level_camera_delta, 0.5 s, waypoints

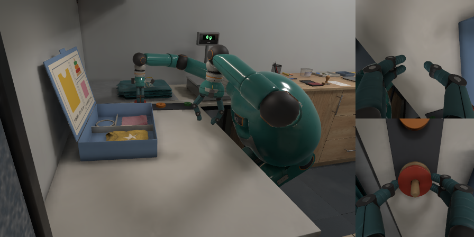R -200 442 1240, -1 100 0, 19 0 -98, 60, tips 0 -39 145, 12 38 146, -12 37 147. L 124 342 791, -8 100 -3, -97 -7 23, 35, tips 0 27 145, 12 -26 146, -12 -26 146. Base. Camera 1243, 2 40 92, 100 -4 0

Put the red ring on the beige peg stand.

R500506500500500499486t500514498i500488498m500489498 L500500500500500500501t500501500i500500500m500500500 B500500500
